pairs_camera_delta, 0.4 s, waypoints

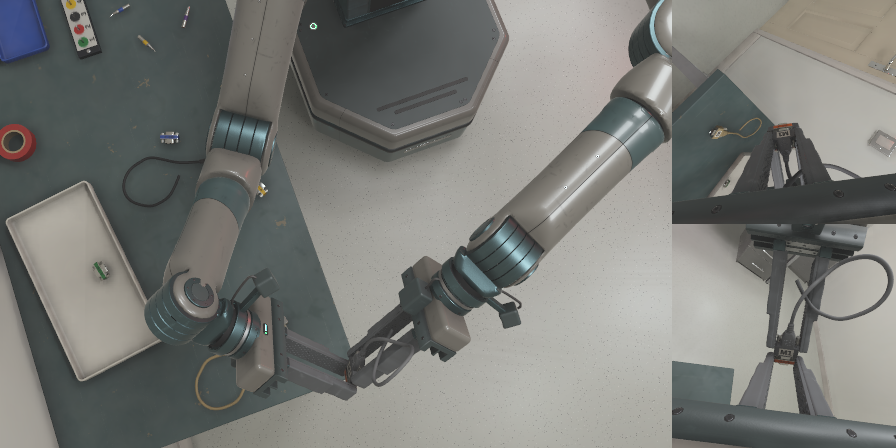R 10 214 960, 76 44 49, 11 65 -75, 30. L 34 193 945, -65 62 44, 10 64 -76, 33. Camera 1161, 0 -15 -99

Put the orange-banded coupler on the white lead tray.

R: position x=-2 y=+2 z=+2 rotation rx=+0.1 ry=-0.5 rz=+0.7 grip=-30 | L: position x=+6 y=-4 z=-4 rotation rx=+0.1 ry=+0.1 rz=+0.5 grip=+19
